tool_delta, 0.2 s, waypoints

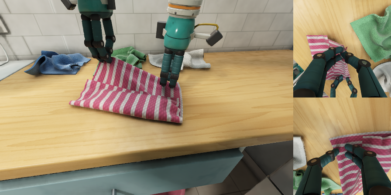R 61 153 307, -5 99 13, -25 12 -96, 13, tips 0 -16 146, 12 14 147, -12 14 147. L -109 100 337, 0 100 -2, 28 2 96, 0, tips 0 5 146, 12 -6 147, -12 -6 147. Base. Head -11 35. Camera 1059, 0 57 82, 100 0 0

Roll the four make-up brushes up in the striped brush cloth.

R500503501499499500490t500506500i500494500m500495500 L500500500t500471482i500521488m500523488 B500500500
